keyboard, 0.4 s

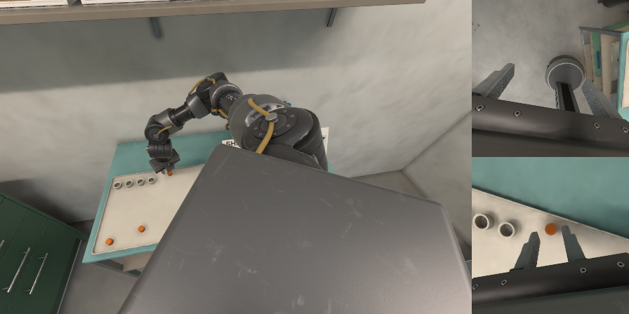R -312 704 501, -20 95 23, 76 0 65, 36. L -563 369 -224, 0 100 0, 34 0 94, 110. Base. Head -70 51. Camera 759, 0 78 63, 100 0 0

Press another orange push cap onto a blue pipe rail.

R> a1 f30 w1
